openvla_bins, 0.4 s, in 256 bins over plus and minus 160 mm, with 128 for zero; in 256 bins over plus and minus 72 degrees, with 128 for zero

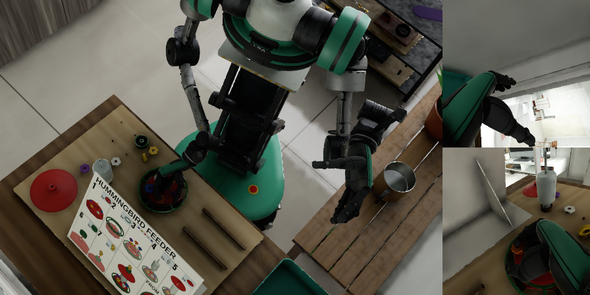R -171 158 1637, -12 96 25, -99 -13 2, 20, tips 15 22 124, 17 71 125, 6 43 74, -10 40 66, -22 39 59. L 218 88 1048, -86 34 -38, -39 -92 6, 96, tips 15 12 123, 21 -106 124, 4 -106 125, -13 -107 122, -28 -104 102. Base. Camera 1628, 10 -44 -89

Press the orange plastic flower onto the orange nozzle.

124 118 118 128 128 131 57 128 128 128 127 129 128 128 128 128 128 128 128 128 128 128 128 128 128 128 128 128 255 128 128 128 128 128 128 128 128 128 128 128 128 128 128 128 128 128 128
